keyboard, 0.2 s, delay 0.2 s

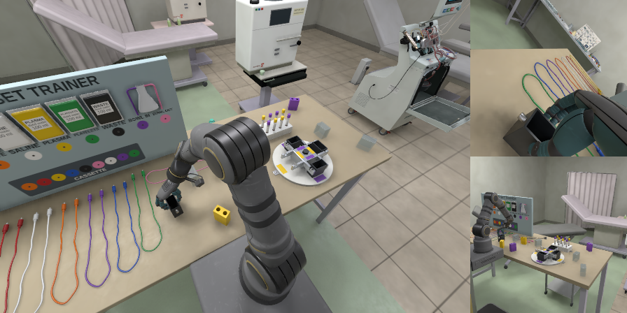R -225 615 314, -1 100 0, -81 -1 -59, 33, tips 13 15 105, 18 60 106, 3 60 106. Base. Camera 672, 0 75 66, 100 0 0

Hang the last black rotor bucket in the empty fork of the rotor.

> r10 w1 x16
